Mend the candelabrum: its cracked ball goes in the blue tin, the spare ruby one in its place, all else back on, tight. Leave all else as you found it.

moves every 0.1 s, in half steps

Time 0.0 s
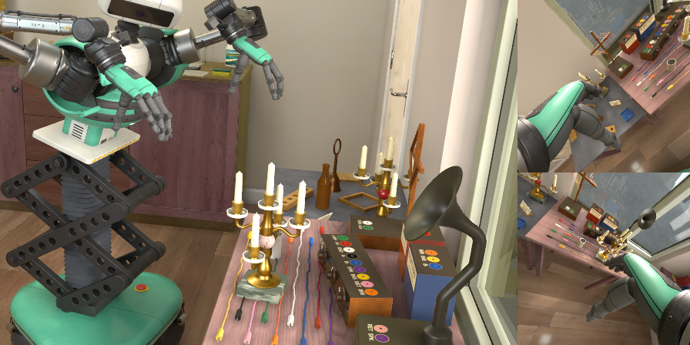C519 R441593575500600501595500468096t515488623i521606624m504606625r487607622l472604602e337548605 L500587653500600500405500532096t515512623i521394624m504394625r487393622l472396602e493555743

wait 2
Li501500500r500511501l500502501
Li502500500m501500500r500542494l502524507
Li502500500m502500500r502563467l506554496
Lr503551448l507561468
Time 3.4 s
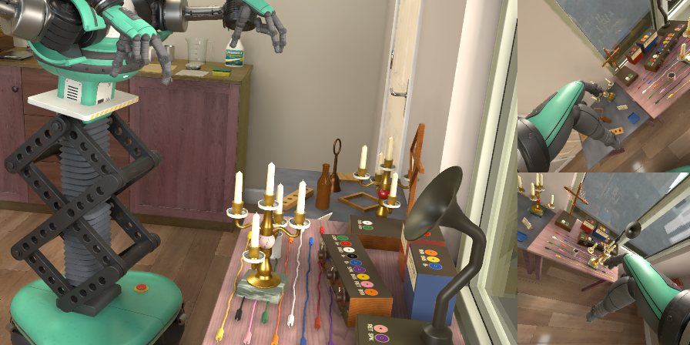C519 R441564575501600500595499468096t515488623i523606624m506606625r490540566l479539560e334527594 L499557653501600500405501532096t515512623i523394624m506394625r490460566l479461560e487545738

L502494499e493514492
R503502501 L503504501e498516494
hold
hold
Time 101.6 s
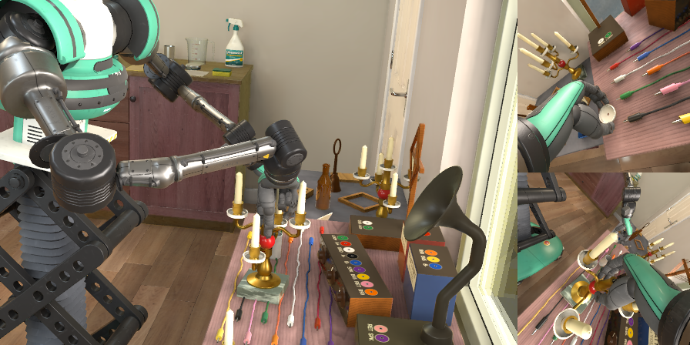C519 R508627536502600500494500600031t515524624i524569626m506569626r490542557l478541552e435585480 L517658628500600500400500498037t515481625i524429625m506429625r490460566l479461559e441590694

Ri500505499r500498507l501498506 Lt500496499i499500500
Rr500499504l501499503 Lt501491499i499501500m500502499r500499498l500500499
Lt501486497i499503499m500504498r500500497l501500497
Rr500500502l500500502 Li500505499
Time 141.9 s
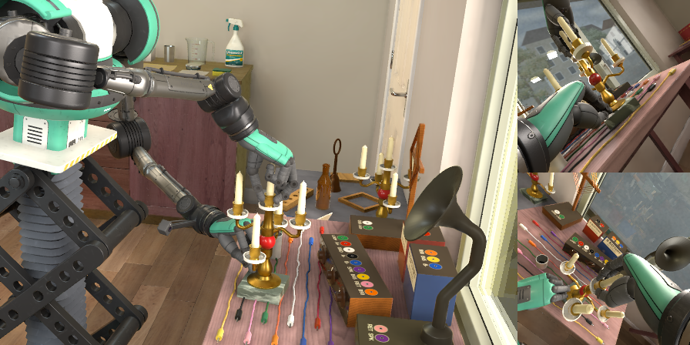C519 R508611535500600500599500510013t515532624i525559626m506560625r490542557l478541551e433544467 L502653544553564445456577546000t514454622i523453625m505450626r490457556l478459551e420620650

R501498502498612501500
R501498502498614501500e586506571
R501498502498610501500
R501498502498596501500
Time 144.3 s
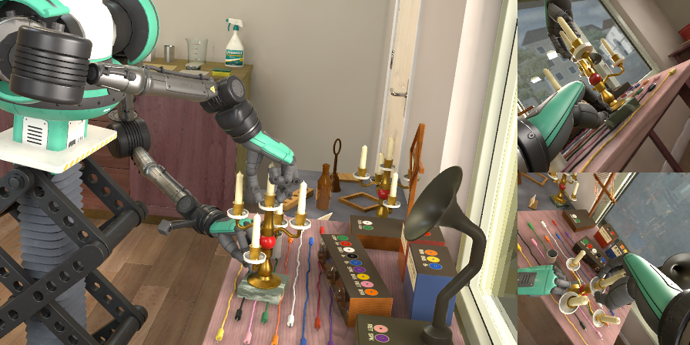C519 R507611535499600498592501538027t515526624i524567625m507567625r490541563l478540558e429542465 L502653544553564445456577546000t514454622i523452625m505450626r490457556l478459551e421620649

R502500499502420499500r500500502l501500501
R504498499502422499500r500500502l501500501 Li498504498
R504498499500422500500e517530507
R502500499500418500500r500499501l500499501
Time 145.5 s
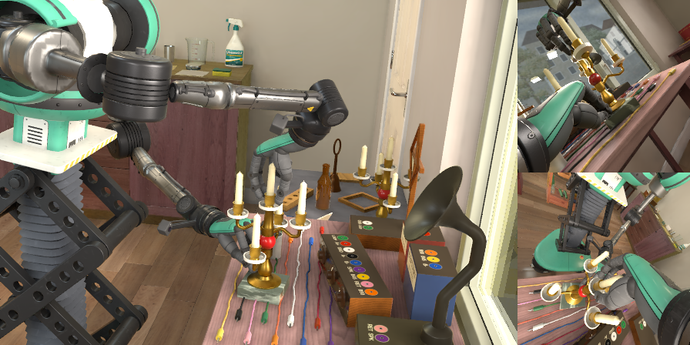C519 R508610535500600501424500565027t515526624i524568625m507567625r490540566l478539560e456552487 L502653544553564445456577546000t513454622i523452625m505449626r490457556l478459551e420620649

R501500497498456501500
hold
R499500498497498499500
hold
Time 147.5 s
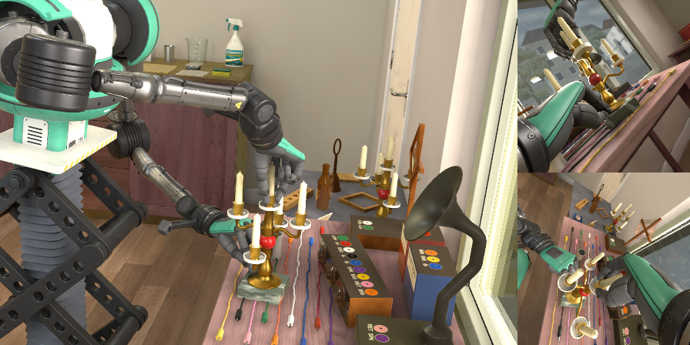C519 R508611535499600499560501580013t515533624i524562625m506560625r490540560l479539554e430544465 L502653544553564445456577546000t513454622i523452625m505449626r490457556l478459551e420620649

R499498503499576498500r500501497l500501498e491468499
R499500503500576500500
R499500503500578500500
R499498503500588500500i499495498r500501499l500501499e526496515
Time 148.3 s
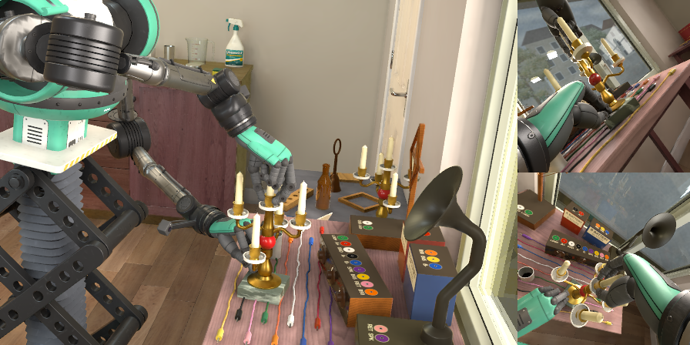C519 R508611535499600500594500467013t514533624i524561625m506560625r490542557l478542551e441539473 L502653544553564445456577546000t513454622i523452625m505449626r490457556l478459551e421620649

R501500502498614501500
R501498502498598501500
R500498500498578501500t504513496r500501500e547512554
R500498500498548501500
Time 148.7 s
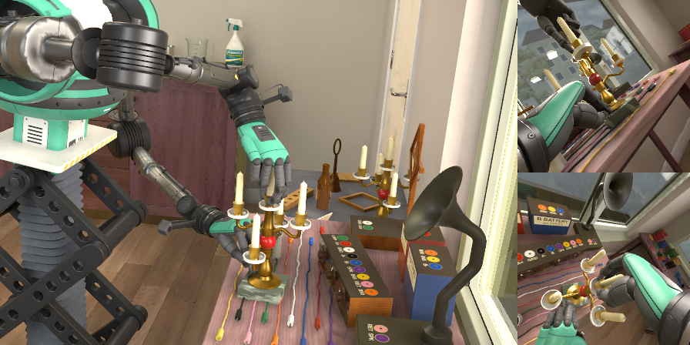C519 R508611535500600500556500417013t513533624i524561624m506561625r490542556l478542551e454541485 L502653544553564445456577546000t513454622i523452625m505449626r490457556l478459551e420620649

hold
hold
hold
Rt503507498i499497499m500496498 Li499505498
R502498499501498502500t500501500i500499500m500499500
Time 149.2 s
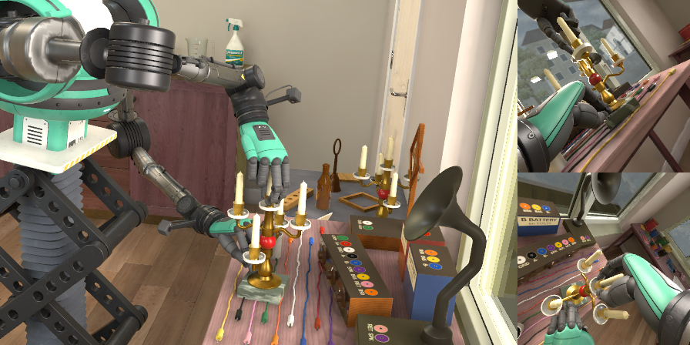C519 R508611535500600499544499410014t513532624i524561624m506561625r490543556l478542551e455542487 L502653544553564445456577546000t513454622i523452625m505449626r490457556l478459551e420620649

R502498499501494502500t500499500i500501500m500501500
R502498499500488500500t500499500i500502500m500502500
R500500500500468500500t500499500i500503500m500502500
R500500500500444500500t501498500i500503500m500503500
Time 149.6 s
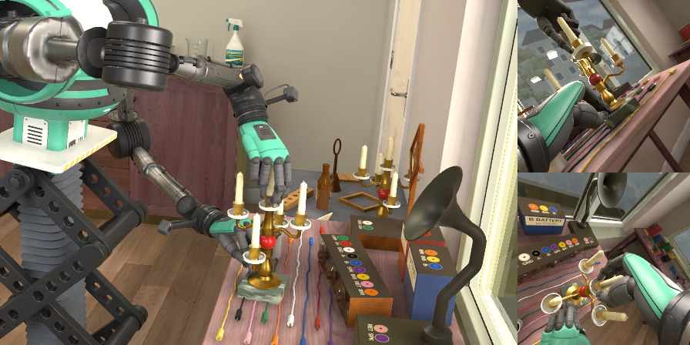C519 R508611535500600499554499416018t512530624i524563625m506563626r490543556l478542551e454541485 L502653544553564445456577546000t514454622i523452625m505449626r490457556l478459551e420620649

R499500498500418500500t501497500e451488446
R499500496500398500500t500498500i500499500
R497500497500390500500t501499500i500500501m500503500r500498503l501498502e422490433
R497498499500388500500i500501501r500497504l500499503
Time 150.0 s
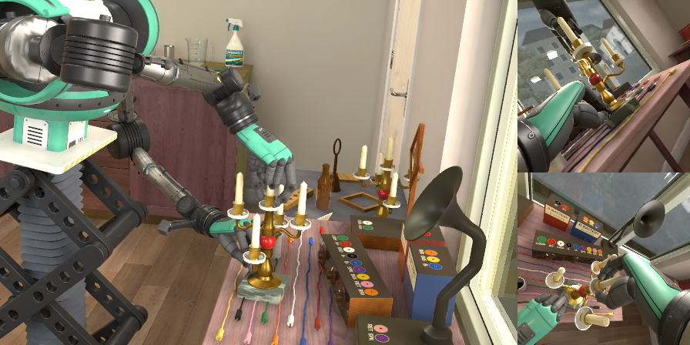C519 R508611535499600498594500467023t513528624i524564625m506565626r490542557l478542551e441539473 L502654544553564445456577546000t514454622i523452625m505449626r490457556l478459551e420620649

R500498500503392501500t502499500i500502500r500498506l501498506
R500502500503398501500i500502500l500499504e445490467
R499500498502408499500
R502498499502418499500r500500502l500500502
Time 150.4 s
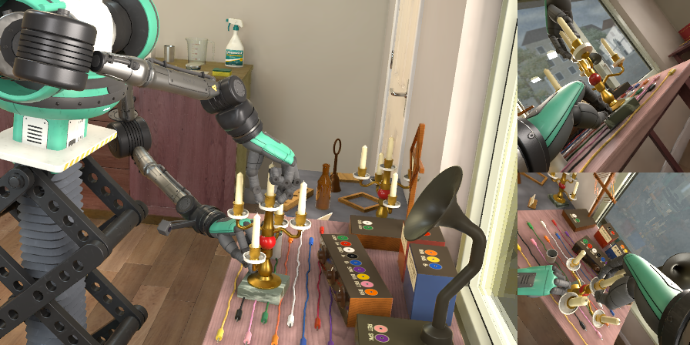C519 R508611535499600498592501538026t515527624i524567625m506567626r490540562l478540557e430537466 L502653544553564445456577546000t514454622i523452625m505449626r490457556l478459551e421620650

R502500499503424501500r500500502
R504498499502426499500r500500502
R504500499502426499500r500500502l501500501e508536499
R501500497500424500500
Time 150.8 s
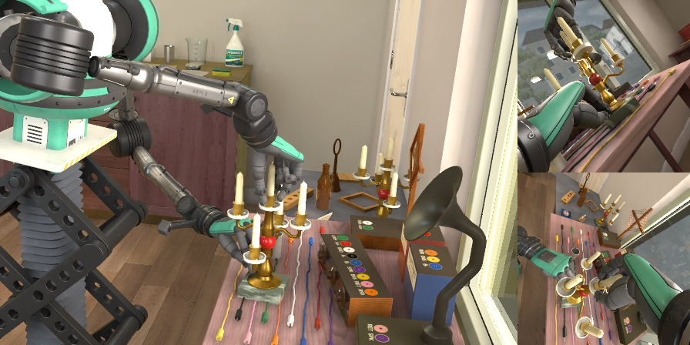C519 R508611535500600499566501575026t515527624i524567625m506567626r490540565l478540558e431541466 L502654544553564445456577546000t514454622i523452625m505449626r490457556l478459551e421620650

R500500500501414502500l500500501
R502498499500400500500l500499501
R501500502500390500500
R501500502500386500500e577518561
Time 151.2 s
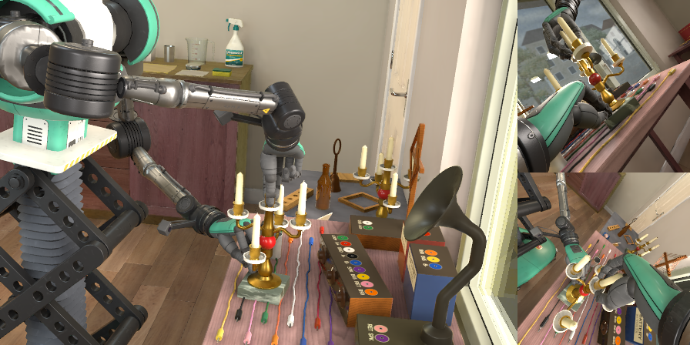C519 R508611534500600499498501600026t515527624i524567625m506567626r490540566l478539560e440548471 L502654544553564445456577546000t514454622i523452625m505449626r490457556l478459551e420620649

R501500502501386502500
R503500501501386502500e577504582
R501500502500398500500
R502500499497414499500
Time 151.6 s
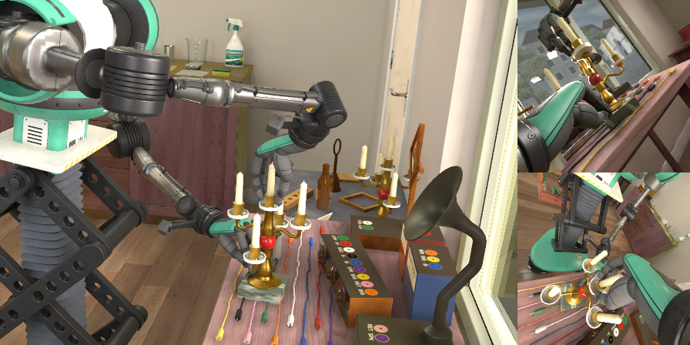C519 R508610535500600500428500569026t515527624i524567625m506567626r490540566l478539560e455550486 L502654544553564445455577546000t514454622i523452625m505449626r490457556l478459551e420620649

R501500497498444501500
R499500498498474501500
hold
hold
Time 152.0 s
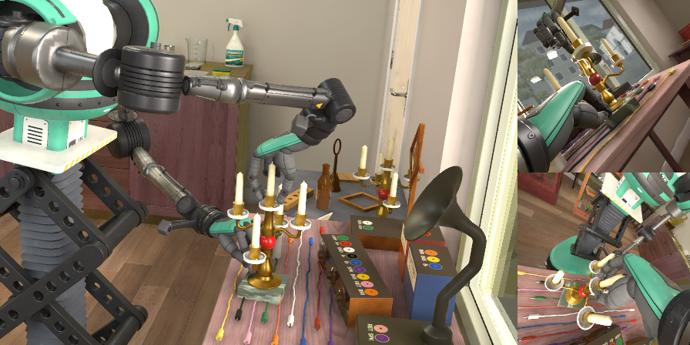C519 R508610535500600500413500549026t515527624i524567625m506567626r490540566l478539560e459550491 L502654544553564445455577546000t514454622i523452625m505449626r490457556l478459551e420620649

Rm500498499
R503500501498502501500t500504500i500495500m500494499
R503502501498504501500
R501502502499506498500t500504500i500495500m500495500
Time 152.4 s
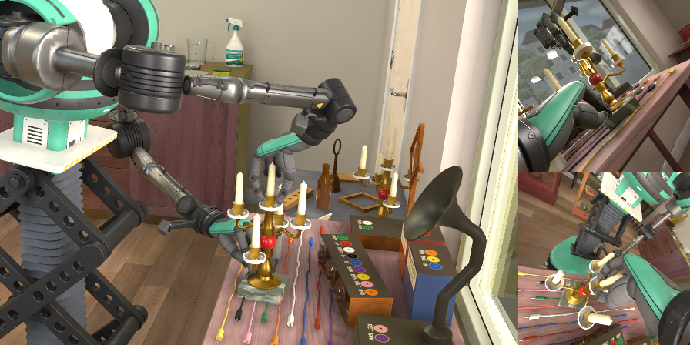C519 R509611535500600499414500550018t515530624i524563625m506563625r490540566l478539560e459550492 L502654544553564445456577546000t514454622i523452625m505449626r490457556l478459551e420620649

R500500500499510498500t500503500i500499500m500501500e495492491
R499498498500530500500t500503500
R501500497500556500500t500501499i499498499m500498499
R499500498500584500500t501506499i499495499m500495499r500500498l500501498e453498438
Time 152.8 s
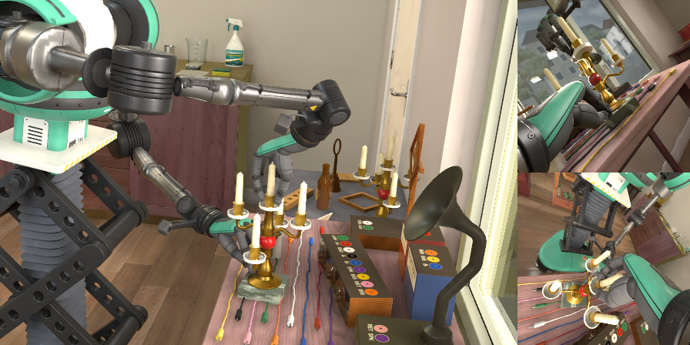C519 R509611535500600498431501572016t515532624i524562625m506562625r490540566l478539560e456550487 L502654544553564445455577546000t514454622i523452625m505449626r490457556l478459551e420620649

R499498498499602498500t501508497i499493498m500494498r500500497l501500497
R499498498501612497500t501508498l501501497e424490421
R502498499501614497500t503509497m499494498r500500497l501501497
R502498499501614497500t503511497i498494498r500500497e424478440
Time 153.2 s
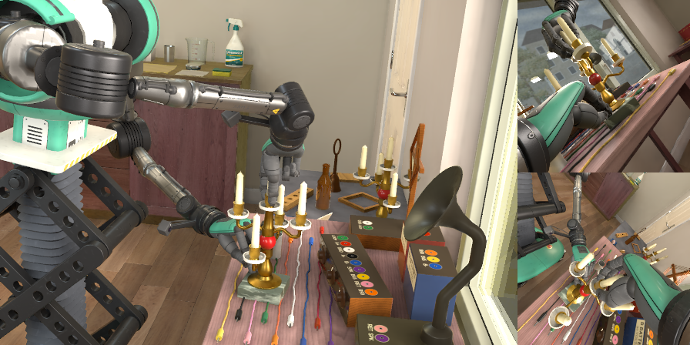C519 R508611535500600498502502600014t514533624i524561625m506561625r490540562l479540556e442548473 L502654544553564445456577546000t514454622i523452625m505449626r490457556l478459551e420620649

R500498500501610497500t504511497m499493498l500500498
R498498501501598497500t504510497m500496498r500500497l500500498e451458472
R498498501502584499500t505511497i499492498l500500498
R501500502502578499500t504507498i499495499m500497499r500501497l500501498
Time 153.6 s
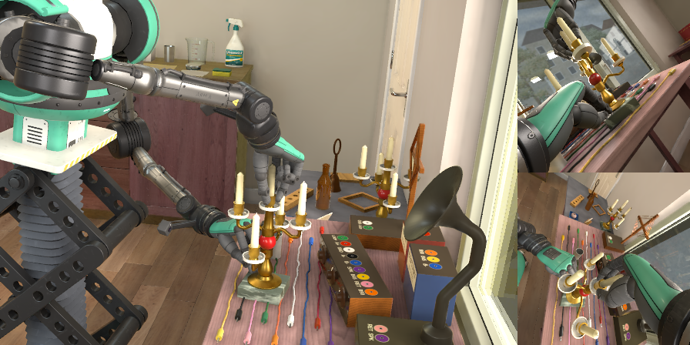C519 R508611535500600498564501577013t513533623i524560625m506561625r490540559l479540553e431541466 L502654544553564445456577546000t514454622i523452625m505449626r490457556l478459551e420620649

R501500502500576500500l500501498e488486495
R499500503500576500500t505507498e494514496
R500500500500578500500t505509497m500496498r500501499l500501499e498538494
R502500499499592498500t505509498i499497499e516542505
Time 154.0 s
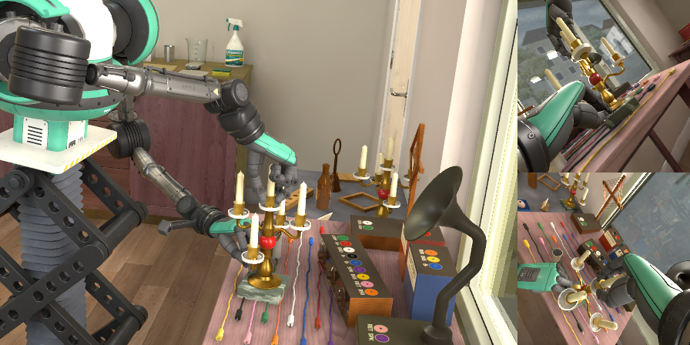C519 R508611535499600499594501534014t515532623i524560625m506562625r490541557l478542551e429542465 L502654544553564445456577546000t514453622i523452625m505449626r490457556l478459551e420620649

R502500499499606498500t505510497i499496498m500494497r500501499
R502500499499614498500t502507499i499497499m500494498r500501499
R503500501499614498500t502508498i499496499e582506558
R503500501498600501500t503510498i499495499m500494498r499501499
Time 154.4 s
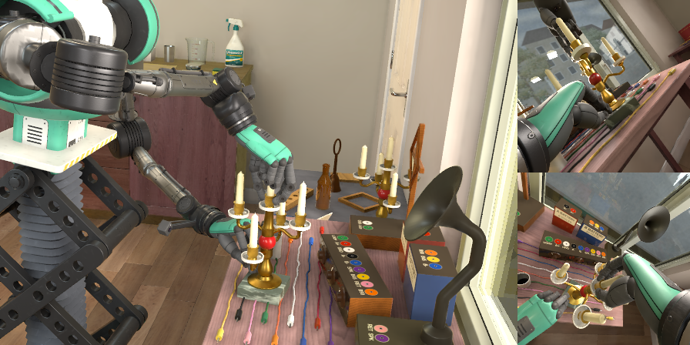C519 R508611535500600500594500466014t515532624i524560625m506562625r490542556l478542551e440547471 L502654544553564445456577546000t514453622i523452625m505449626r490457556l478459551e421620650

R500500500498580501500t503509498i499497499e561496554
R497500499498548501500t502507498i500499500
hold
Rt502508498i499497499
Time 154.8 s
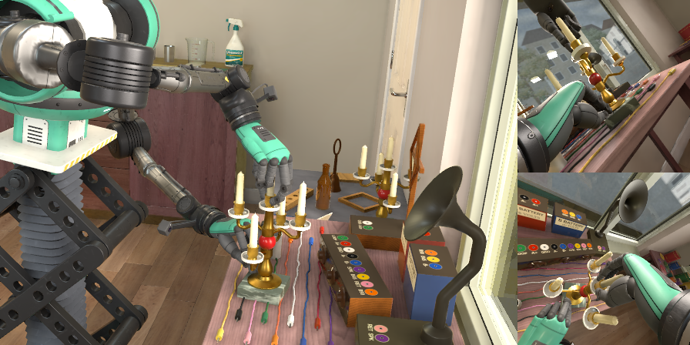C519 R508611535500600499575499434014t515533624i524560625m506562625r489543556l478542551e449546479 L502654544553564445455577546000t514453622i523452625m505449626r490457556l478459551e420620649

Rt502509497i499496498
R500500500t502508498m500494498 L500500500i498504498
Rt501503499i500499500m500498499 L492484507t502503500i501494501m501498498r500501502l500501501
Rt500499500i500501501m500501500 L485464518t501524503i504475503m501478501r500503503l501501503
Rt500499500i500502501 L478440536t502539503i502466502m501466501r500502508l501502507
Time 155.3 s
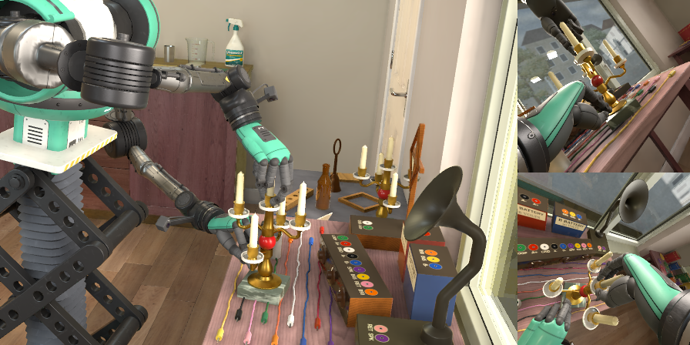C519 R508611535500600498575499434014t515532624i524560625m506562625r489543556l478542551e449546479 L501652545553565445455576547000t514455622i523450625m505447625r490458557l478459551e416620650

R500498500t500498500i500502500m500502500 L477428554t501537502i501469500m501467500r500501505
R500480500t500498500i500503500m500503500 L478428570i498479497r500500503
R500456500t500495500i500506500m500505500r500500501l500500501 L481434578t500509499i498489498r500500502l500500502
R500432500t500490500i500511500m500510500r500499504l501498503e496466499 L484450568m500498500r500500502l500500502
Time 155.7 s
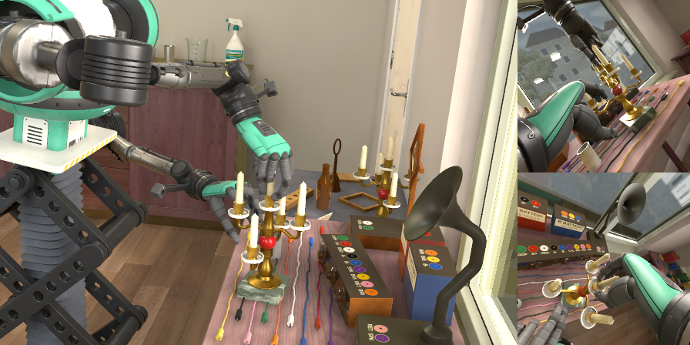C519 R508607535500600498575499434022t515529624i524564626m506566625r489543556l478542551e448545478 L496636559553565445455576547068t515495625i524413626m507411625r490460563l479461558e402617656

R498418501t500485501i500515500m500514500l501497504e492460496 L487468552r500500502
R491414492t500482501i500517500m500516500r500498506l500499504e484462488 L495484529r500500502
R477424482t500483500i500516500m500516500r500500504l500500503e475472483
R456440462r500500504l500500503e452478463
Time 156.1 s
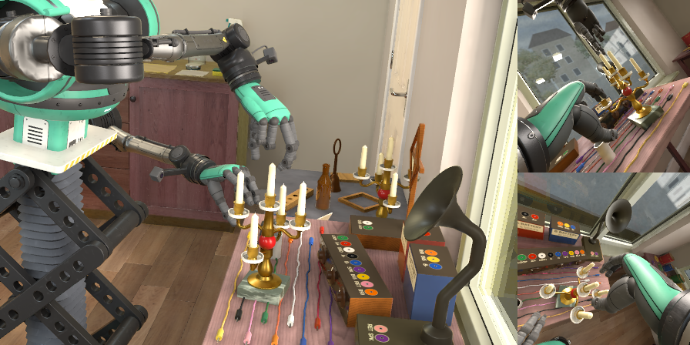C519 R506590534500600498575499434060t515510625i524584626m506584625r490541562l478540556e445537476 L495632566553564444455577546070t515496624i524411625m507411625r490460566l478461560e399614662

R436456445r500500502 L499500498
R424474434r500500502l501500502
R422486433r500500502
R436494445498500501500l501500501
